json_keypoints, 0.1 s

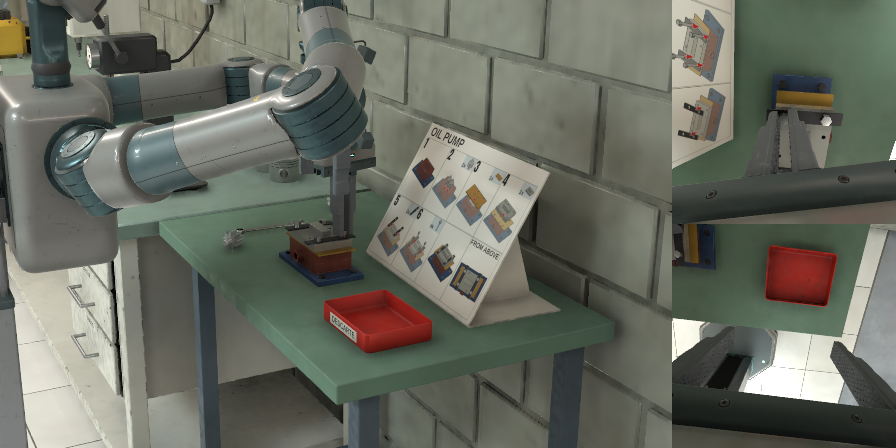R 428 -282 280, 0 0 -100, 0 -100 0, 128. L 580 -34 95, 0 0 -100, -97 -24 0, 12. Camera -258 -1834 756, 40 86 -31, 91 -42 0
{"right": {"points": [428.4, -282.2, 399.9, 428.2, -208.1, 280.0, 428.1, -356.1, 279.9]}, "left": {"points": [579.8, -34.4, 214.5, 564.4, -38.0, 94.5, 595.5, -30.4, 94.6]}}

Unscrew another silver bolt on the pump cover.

{"right": {"points": [428.4, -282.4, 400.4, 428.2, -208.4, 280.4, 428.2, -356.4, 280.4]}, "left": {"points": [580.3, -34.9, 214.9, 573.7, -42.1, 94.9, 586.7, -26.9, 94.9]}}
